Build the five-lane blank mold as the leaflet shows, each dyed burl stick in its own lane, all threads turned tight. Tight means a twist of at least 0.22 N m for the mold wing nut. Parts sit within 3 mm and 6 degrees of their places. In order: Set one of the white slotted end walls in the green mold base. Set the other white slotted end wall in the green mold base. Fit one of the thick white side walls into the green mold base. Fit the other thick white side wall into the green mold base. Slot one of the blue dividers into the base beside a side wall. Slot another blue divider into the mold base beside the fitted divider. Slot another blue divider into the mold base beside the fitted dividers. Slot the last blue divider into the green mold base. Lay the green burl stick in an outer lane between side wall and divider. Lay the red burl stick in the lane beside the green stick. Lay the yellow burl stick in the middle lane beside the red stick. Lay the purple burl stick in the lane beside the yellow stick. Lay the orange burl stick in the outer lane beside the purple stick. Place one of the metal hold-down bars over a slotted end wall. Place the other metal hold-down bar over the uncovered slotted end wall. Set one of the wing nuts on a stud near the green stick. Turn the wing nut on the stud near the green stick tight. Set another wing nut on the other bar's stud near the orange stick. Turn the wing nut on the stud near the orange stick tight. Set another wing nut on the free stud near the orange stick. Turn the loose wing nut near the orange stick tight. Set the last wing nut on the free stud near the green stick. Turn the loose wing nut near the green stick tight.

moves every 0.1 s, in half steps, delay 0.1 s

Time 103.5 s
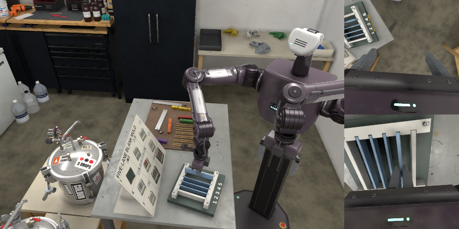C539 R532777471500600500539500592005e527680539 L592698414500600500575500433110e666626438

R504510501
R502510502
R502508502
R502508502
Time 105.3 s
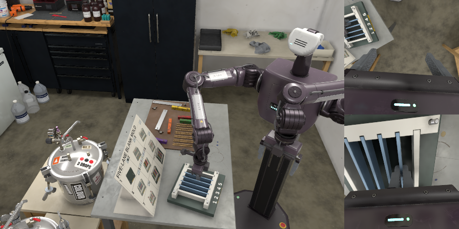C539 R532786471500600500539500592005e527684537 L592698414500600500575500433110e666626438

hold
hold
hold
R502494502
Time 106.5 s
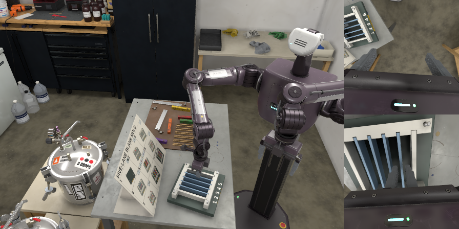C539 R532779472500600500539500592016e527681540 L592698414500600500575500433110e666626438

R484478571500496500500e493484564
R478482602500494500500
R478488626500492500500
R478498643500492500500
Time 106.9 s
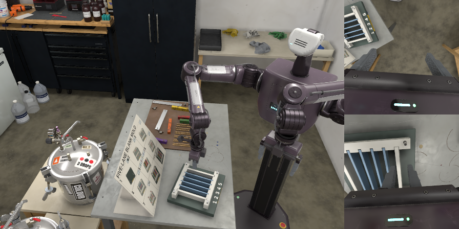C539 R528774486500600500535500594026e526678556 L592698414500600500575500433110e666626438

R481504648500492500500
R488514651502494500500
R494522650500494500500
R500524650500492500500
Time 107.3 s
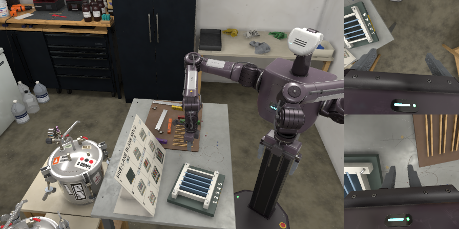C539 R524776519500600500530500595026e533683588 L592697415500600500575500433110e666626438

R506524651502492500500
R510518650502492500500e605510600
R514510652500492500500e609478583
R517502645502492502500e607466565 Le492504501
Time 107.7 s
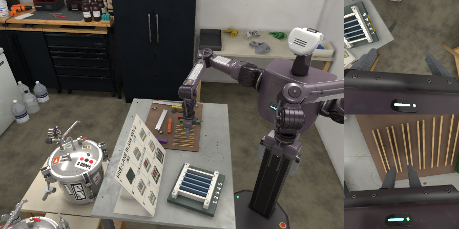C539 R524781552501600500524500597026e556689615 L592697415500600500575500433110e666626437

R519498633502494502500e598476546
R520498608500494502500e585486532
R518498580500494500500
R513498551
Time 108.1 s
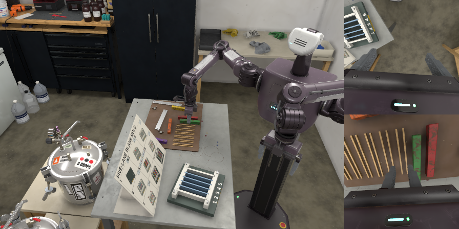C539 R528781582500600500519500598026e579683627 L592697415500600500575500433110e666626438

R506500525
R503500510
hold
R504498501
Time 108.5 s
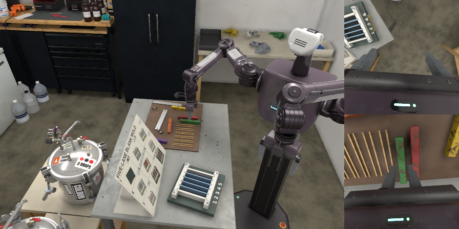C539 R529781589500600500517500598026e584682628 L592698414500600500575500433110e666626438

hold
hold
R504502499
R504508499
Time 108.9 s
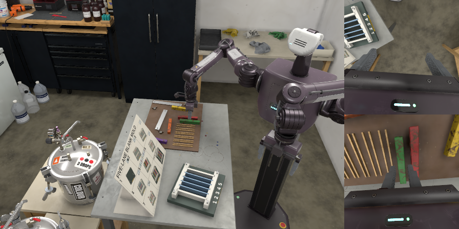C539 R530781589500600500517500598026e585682628 L592698415500600500575500433110e666626438

R504518499
R504528499500500502500
R504528501
R504522501
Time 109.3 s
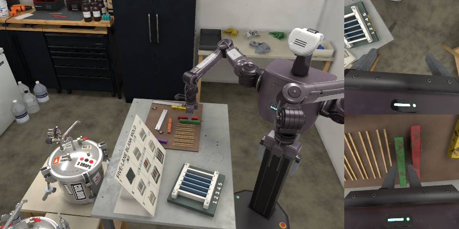C539 R530786589500600500517500598026e583682628 L592698414500600500575500433110e666626438

R504512499
hold
hold
R502498500500500500474
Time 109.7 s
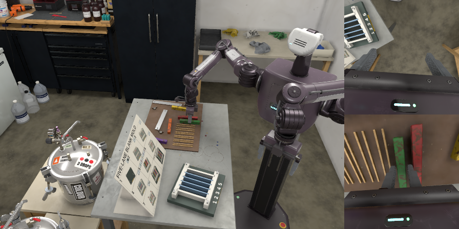C539 R530789589500600500517500598026e582682627 L592698415500600500575500433110e666626438

Re498508500
hold
hold
hold
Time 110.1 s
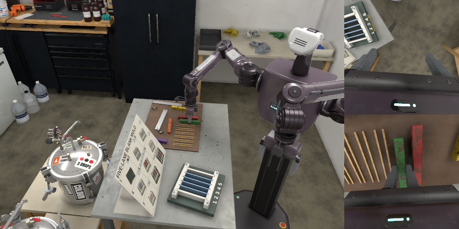C539 R530789589500600500517500598019e582683627 L592698415500600500575500433110e666626437

hold
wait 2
R504490501
R504482501
R504472499
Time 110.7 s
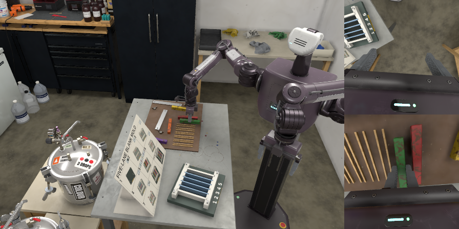C539 R530788589500600500517500598018e583683628 L592698415500600500575500433110e666626437

R504466499
R502470500
R501480496
R500490486
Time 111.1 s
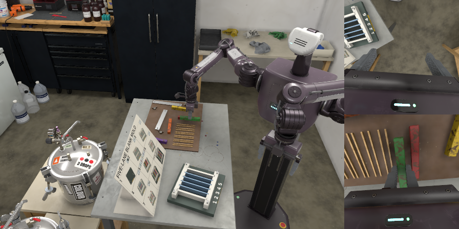C539 R530782589500600500518500598018e585682628 L592698415500600500575500433110e666626437

R498498472
R492500445500502500500e454516489
R488498419500506500500e432522478
R486496391500506500500e408518465
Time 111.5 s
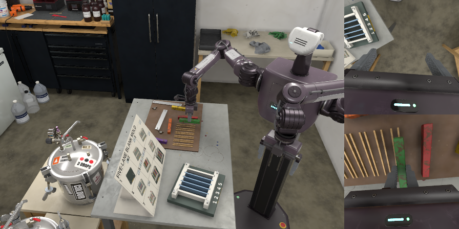C539 R528781580500600500519500598018e580683627 L592697415500600500575500433110e666626437

R485492369500506500500e389516447
R485482357500506500500e380512428
R487474354500506500500e384508412
R489464354498506500500
